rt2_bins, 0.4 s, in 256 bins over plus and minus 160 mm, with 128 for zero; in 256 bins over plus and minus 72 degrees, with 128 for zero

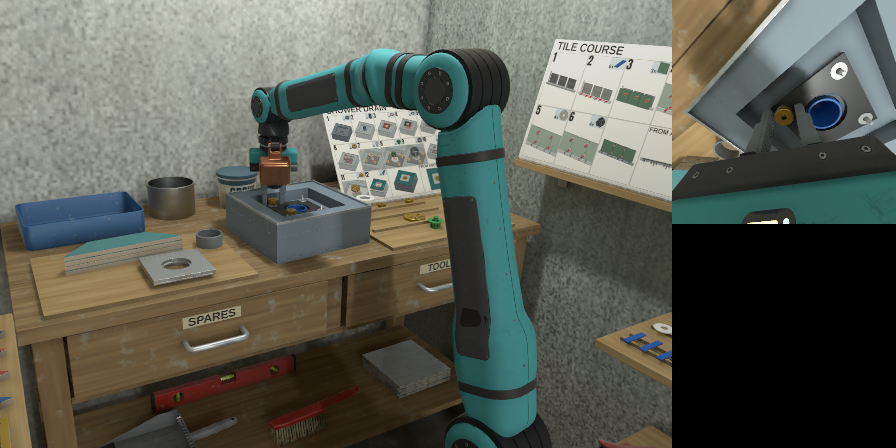R 758 74 90, 0 0 -100, -40 -92 0, 31. Camera -466 682 517, 79 -51 -34, -53 -85 3

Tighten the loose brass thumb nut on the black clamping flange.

0 128 129 129 128 128 128 226
